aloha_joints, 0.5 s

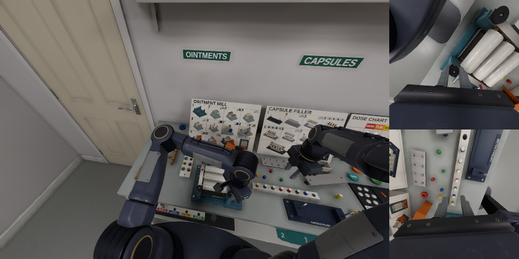R joints -25 17 -46 102 -8 59 60, 412 -341 174, 0 0 -100, -97 -26 0, 31. L joints -4 80 80 105 -77 97 -131, 300 -98 119, 0 0 -100, 86 51 0, 23. Torso joints 589. Base. Camera 54 14 707, 71 13 -69, 18 -98 0
[-0.078, 1.394, 1.397, 1.835, -1.337, 1.693, -2.293, 0.21, -0.440, 0.299, -0.796, 1.784, -0.133, 1.033, 1.049, 0.28, 0.589, 0.000, 0.000, 0.000]

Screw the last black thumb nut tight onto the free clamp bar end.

[-0.073, 1.427, 1.422, 1.836, -1.361, 1.725, -2.705, 0.31, -0.439, 0.300, -0.795, 1.786, -0.132, 1.031, 1.048, 0.28, 0.589, 0.000, 0.000, 0.000]
